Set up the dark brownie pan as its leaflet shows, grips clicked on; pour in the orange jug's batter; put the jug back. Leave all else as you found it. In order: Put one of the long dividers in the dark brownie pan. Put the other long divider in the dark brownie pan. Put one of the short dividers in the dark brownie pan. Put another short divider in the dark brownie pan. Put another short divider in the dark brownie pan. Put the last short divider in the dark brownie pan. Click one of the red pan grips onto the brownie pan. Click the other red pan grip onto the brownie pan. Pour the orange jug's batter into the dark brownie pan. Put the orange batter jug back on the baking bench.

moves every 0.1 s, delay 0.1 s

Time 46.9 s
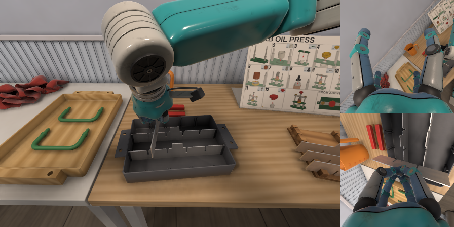C539 R486554315498587550432535436000t500494622i506500622m500507622r493500622e555494311 L439440292539529588592485464126t500573623i573500623m500427623r427500623e366468221 E480538

R488516494500495500500
R497511498500498500500
R500503499
hold
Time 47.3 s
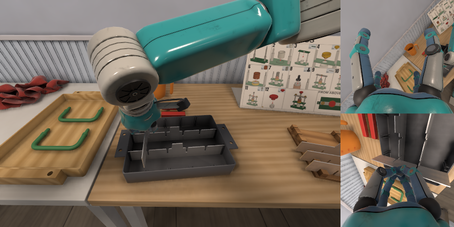C539 R483559314495587549435535432000t500494622i506500622m500507622r493500622e553497310 L439440292539529588592485464126t500573623i573500623m500427623r427500623e366468221 E480538

hold
hold
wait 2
R501499499499500500500i462499458r537499462
R501500499498499501500i462499458r537499462
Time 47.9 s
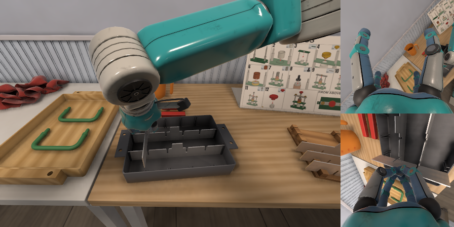C539 R483559314495587549435535432000t500494622i506500622m500507622r493500622e553497310 L439440292539529588592485464126t500573623i573500623m500427623r427500623e366468221 E480538

R501500498498498501500i462499458r537499462
R502500498498498501500i462499458r537499462
R501502498i462499458r537499463
R500505500i462499458r537499463
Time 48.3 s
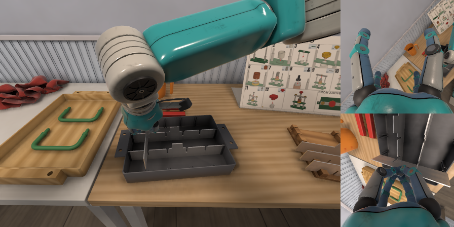C539 R484560314493588546436532430000t500494622i506500622m500507622r493500622e555497310 L439440292539529588592485464126t500573623i573500623m500427623r427500623e365468221 E480538

R500505501i462499458r537499463
R500503502i462499458r537499463
R500503501i462499458r537499463
R500505499i462499458r537499463
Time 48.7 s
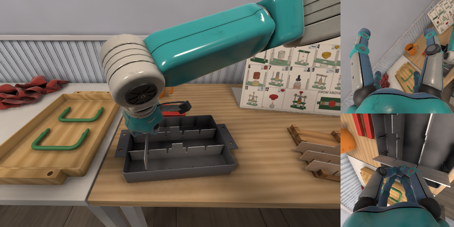C539 R483562314493588546436532430000t500494622i506500622m500507622r493500622e555498310 L439440292539529588592485464126t500573623i573500623m500427623r427500623e365468221 E480538

R501509498502500500500i462499458r537499463
R501512497504500501500i462499458r537499463
R500514497i462499458r537499463
R500514498i462499458r537499463
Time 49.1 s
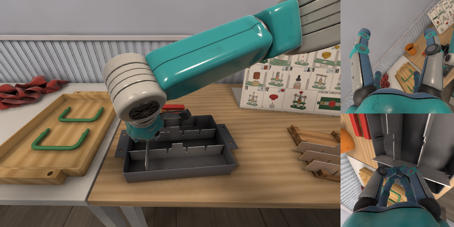C539 R484568314492587549436534431000t500494622i506500622m500507622r493500622e554501308 L439440292539529588592485464126t500573623i573500623m500427623r427500623e365468221 E480538

R500512499i462499458r537499463
R500509499i462499458r537499463
R500506499i462499458r537499463
R500503499i462499457r537498463
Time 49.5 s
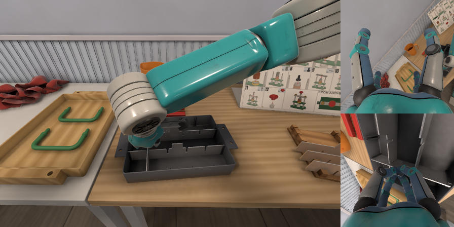C539 R483572314492587549436534431000t500494622i506500622m500507622r493500623e554503307 L439440292539529588592485464126t500573623i573500623m500427623r427500623e365468221 E480538

R501501499i462499457r537498463
Ri462499457r537498463
Ri462499457r537498463
Ri462499457r537498463
Rt500522483i468499470m500470474r531498474
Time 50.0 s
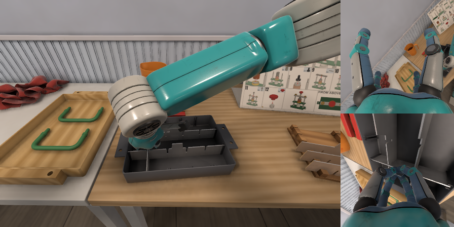C539 R483573314492586550436534431000t500494622i506500622m500507622r493500623e554504307 L439440292539529588592485464126t500573623i573500623m500427623r427500623e365468221 E480538

Rt500508495i487499492m500488493r512499493
Rt500499500i501500500m500501500r499500500
Rt500498500i502500500m500502500r498500500
R500500500t500498500i503500500m500503500r497500500
Rt500497499i504500499m500504499r497500499
Rt500490500i510500500m500510500r490500500
Rt500489500i510500500m500511501r489500500
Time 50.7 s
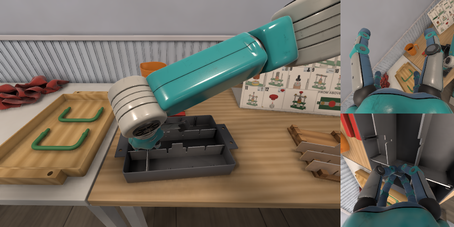C539 R483573314492587549436534431008t500490622i511500622m500512622r489500623e554504306 L439440292539529588592485464126t500573623i573500623m500427623r427500623e366468221 E480538

Rt500493501i507500501m500506502r493500501
Rm500502501
hold
Rr501500500
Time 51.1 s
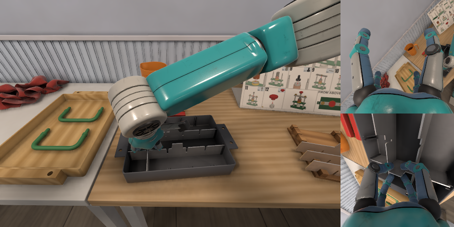C539 R483573314492587549436534431025t500481623i519500623m500519623r481500623e554504306 L439440292539529588592485464126t500573623i573500623m500427623r427500623e365468221 E480538

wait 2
R501497499
R501487499
R502475500
R513468500499501498500
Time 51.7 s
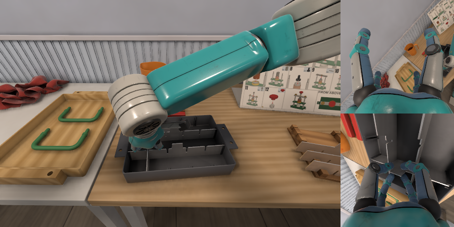C539 R484570314492587549436534431025t500481623i519500623m500519623r481500623e555501308 L439440292539529588592485464126t500573623i573500623m500427623r427500623e365468221 E480538

R527467499497503496500
R540477498495504495500
R549490497493505494500
R554498497493506494500
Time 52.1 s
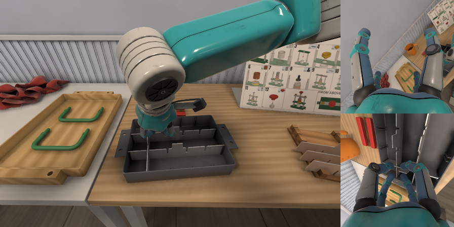C539 R494559313498589546435534432025t500481623i519500623m500519623r481500623e563496311 L439440292539529588592485464126t500573623i573500623m500427623r427500623e366468221 E480538

R554499497493506493500e540490502
R553498497493506493500
R553498497493506493500
R554498497493506493500
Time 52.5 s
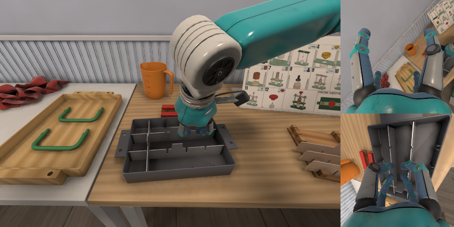C539 R520559312511593535432533434025t500481623i519500623m500519623r481500623e584491312 L439441292539529588592485464126t500573623i573500623m500427623r427500623e365468221 E480538

R554498498493506493500
R553498498493506493500
R553498497493506493500
R553498497494506493500
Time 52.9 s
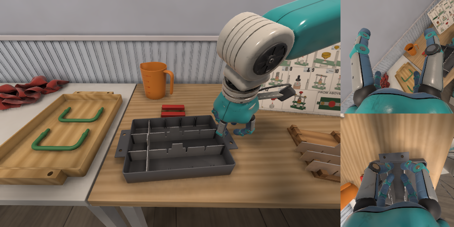C539 R540559311522594525430533436025t500481623i519500623m500519623r481500623e597487309 L439441292539529588592485464126t500573623i573500623m500427623r427500623e365468221 E480538

R553498497494505493500
R553498498493505493500
R553498497493506493500
R554498498494506493500
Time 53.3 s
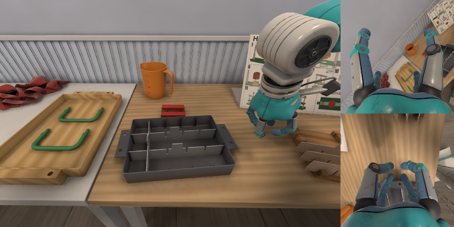C539 R563558310533593514429534439025t500481623i519500623m500519623r481500623e613480303 L439441292539529588592485464126t500573623i573500623m500427623r427500623e365468221 E480538

R554499498494506492500
R553499497494506492500
R553498498494505493500
R553498498494505493500
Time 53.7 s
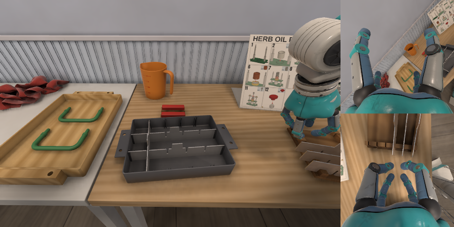C539 R589558309545590500427537443025t500481623i519500623m500519623r481500623e626470292 L439441292539529588592485464126t500573623i573500623m500427623r427500623e365468221 E480538

R553499498494505492500
R551502497494505492500
R545506498495505493500
R530512498497503496500
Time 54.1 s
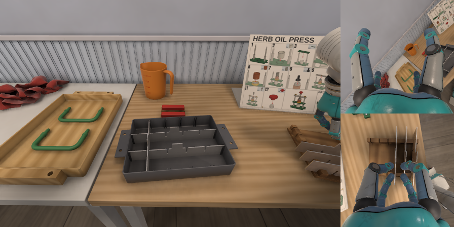C539 R609559308553584490427539444025t500481623i519500623m500519623r481500623e631467287 L439441292539529588592485464126t500573623i573500623m500427623r427500623e365468221 E480538

R514515499499501498500e498506503
R504510499
R500503500
hold
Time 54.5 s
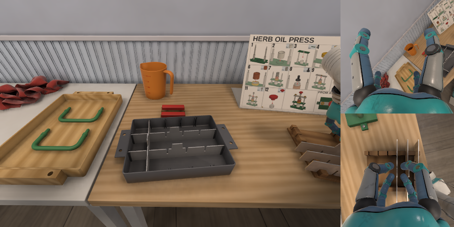C539 R618564308556582486427541445025t500481623i519500623m500519623r481500623e631468287 L439441292539529588592485464126t500573623i573500623m500427623r427500623e365468221 E480538

hold
hold
hold
R500507499500501500500
R500516499
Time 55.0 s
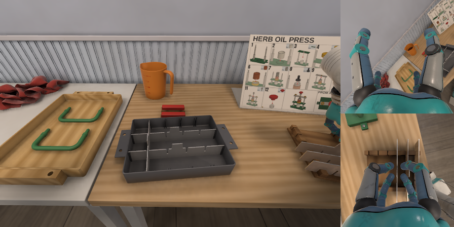C539 R618564308556582486427541445025t500481623i519500623m500519623r481500623e631469287 L439441292539529588592485464126t500573623i573500623m500427623r427500623e365468221 E480538

R500518499
R500515499
R500508499
hold
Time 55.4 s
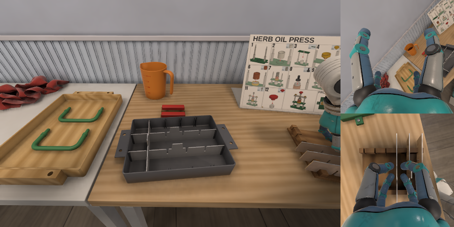C539 R618572308556582486426541446025t500481623i519500623m500519623r481500623e629474289 L439441292539529588592485464126t500573623i573500623m500427623r427500623e365468221 E480538

hold
Rt500505500i496500500m500496500r504500500
Rt500506500i495500500m500495500r505500500
Rt500506500i495500500m500495500r505500500
Rt500506500i495500500m500494500r506500500
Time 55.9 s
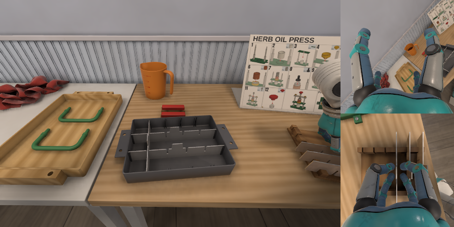C539 R618572308556582486426541446017t500485623i516500623m500516623r485500623e629474289 L439441292539529588592485464126t500573623i573500623m500427623r427500623e365468221 E480538

Rt500506500i495500500m500494500r506500500
Rt500506500i495500500m500494500r506500500
Rt500506500i494500500m500494500r506500500
Rt500501499i494500499m500494499r506500499
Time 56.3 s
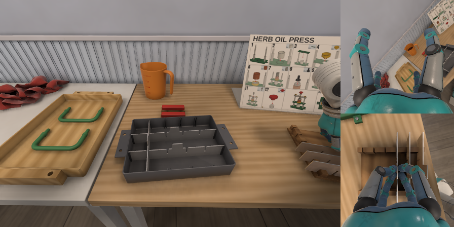C539 R618572308556582486426541446005t500492624i511500624m500510624r491500624e629474289 L439441292539529588592485464126t500573623i573500623m500427623r427500623e365468221 E480538

Rt500507496i491500495m500490495r509500495
Rt500519487i475500482m500474481r526500481
Rt500529477i464500466m500464465r537500464
Rt500530473i463500461m500462459r539500458
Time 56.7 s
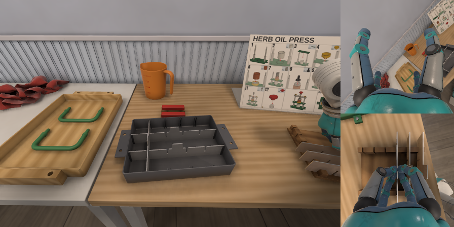C539 R618572308556582486426541446000t500494623i507500623m500507623r493500623e629474289 L439441292539529588592485464126t500573623i573500623m500427623r427500623e365468221 E480538

R500497499t500529474i464500462m500463461r538500459
R500488499
R500475499t500528475
R499461500
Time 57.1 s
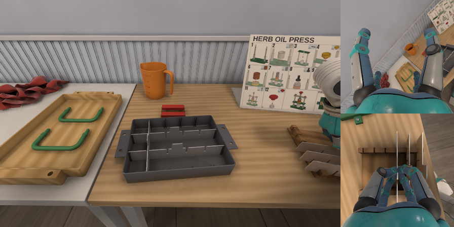C539 R618569308556582486426541446000t500495622i507500622m500507623r494500623e630471288 L439441292539529588592485464126t500573623i573500623m500427623r427500623e365468221 E480538

R496454500500498500500
R485463501500491500500
R474479501500485500500
R468491503500482500500
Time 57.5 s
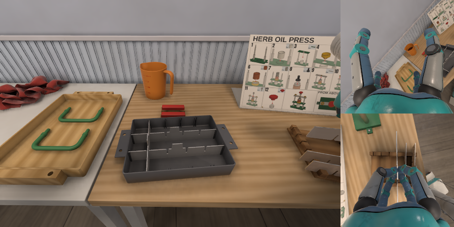C539 R613553308557582491431541440000t500495622i507500622m500507623r494500623e632463286 L439441292539529588592485464126t500573623i573500623m500427623r427500623e365468221 E480538

R467497503500481500500
R467500502500480500500
R467500501500480500500
R467500501500481500500e485511517
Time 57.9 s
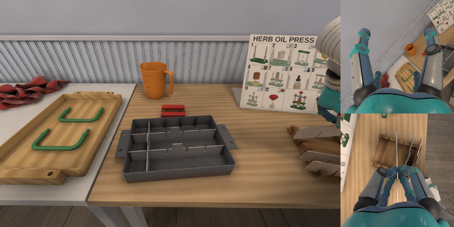C539 R599552309557582507451541423000t500495622i507500622m500507623r494500623e627469292 L439441292539529588592485464126t500573623i573500623m500427623r427500623e365468221 E480538

R467499502500481500500e483511517
R468499502500480500500e483510516
R468499502500480501500
R468500502500481501500
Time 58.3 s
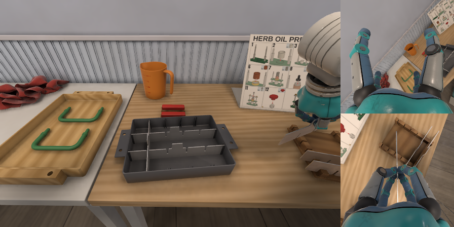C539 R585552311553582524476541412000t500495622i507500622m500507623r494500623e619472299 L439440292539529588592485464126t500573623i573500623m500427623r427500623e366468221 E480538

R468499502500481500500
R468499502500481500500
R467499502500481500500
R468500502500480500500i464499464m499463461
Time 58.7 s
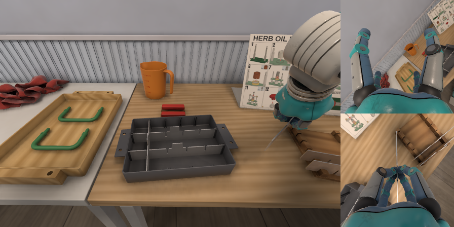C539 R571552312544582537501541409000t500495622i507500622m500507623r494500623e611477305 L439440292539529588592485464126t500573623i573500623m500427623r427500623e366468221 E480538

R468500502500480500500
R468499502500481501500
R468499502500481501500
R468499502500480500500
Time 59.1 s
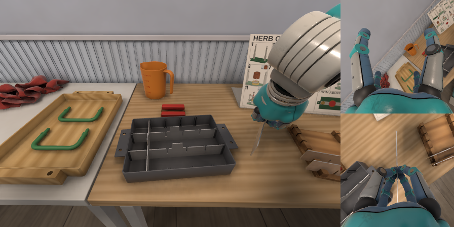C539 R558552314533582547525540412000t500495622i507500622m500507623r494500623e604479308 L439440292539529588592485464126t500573623i573500623m500427623r427500623e366468221 E480538

R469499502500480500500
R469499502500481500500
R468499503500481501500
R468499503500481501500
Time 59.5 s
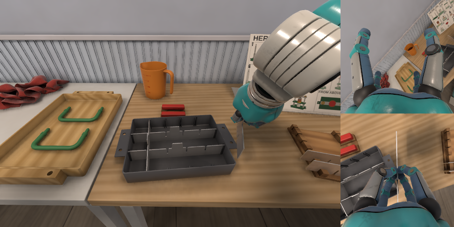C539 R542553315516582555552540424000t500495622i507500622m500507623r494500623e594480312 L439440292539529588592485464126t500573623i573500623m500427623r427500623e365468221 E480538

R469499503501481500500
R470502502500481500500
R471505502500482500500t499528476i464499464m499463461r538499458
R481511501500488500500
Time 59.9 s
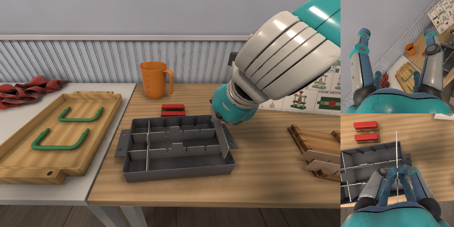C539 R529554317500582557571540442000t500495622i507500622m500507623r494500623e587480314 L439440292539529588592485464126t500573623i573500623m500427623r427500623e366468221 E480538

R491516500500494501500
R497511499
R500503499500499500500
R500499499
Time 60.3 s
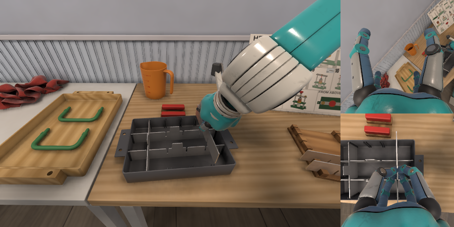C539 R524559317495582557575541448000t500495622i507500622m500507623r494500623e586482314 L439440292539529588592485464126t500573623i573500623m500427623r427500623e365468221 E480538

hold
hold
hold
hold
R500498500499501499500
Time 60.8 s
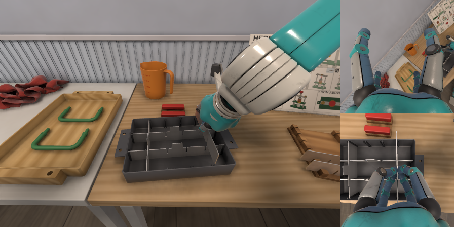C539 R524559317495582557576540448000t500495622i507500622m500507623r494500623e586482314 L439440292539529588592485464126t500573623i573500623m500427623r427500623e366468221 E480538

R500499500498501498500
R500499500498501498500t499528476i464499464m499463461r538499458
R500499500498501498500t499528476i464499464m499463461r538499458
R500499501498501498500t499528476i464499464m499463461r538499458
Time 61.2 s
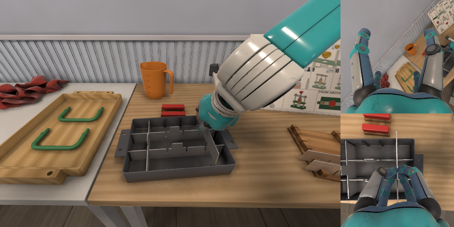C539 R524559317498584554576537446000t500495622i507500622m500507623r494500623e585482314 L439440292539529588592485464126t500573623i573500623m500427623r427500623e366468221 E480538

R499500501498501499500t499528476i464499464m499463461r538499458
R499502500t499528476i464499464m499463461r538499457
R500504500t499528476i464499464m499463461r538499457
R501505501500500499500t499528476i464499464m499463461r538499457
